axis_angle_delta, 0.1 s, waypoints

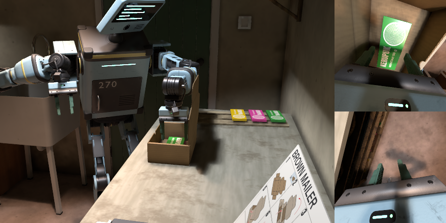R 438 -291 146, 41 -1 -91, 2 -100 2, 40. L 655 104 60, 2 2 -100, -51 -86 -3, 81. Base. Camera 1809 -360 556, -89 34 -30, 35 94 0

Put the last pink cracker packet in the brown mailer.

right position: -0.1 0.0 0.0; rotation: 0.52 0.75 -0.41 0.3
left position: -0.4 0.1 3.9; rotation: 0.52 0.84 0.17 0.2; gripper: 8.9
base: 0.0 0.0 0.0
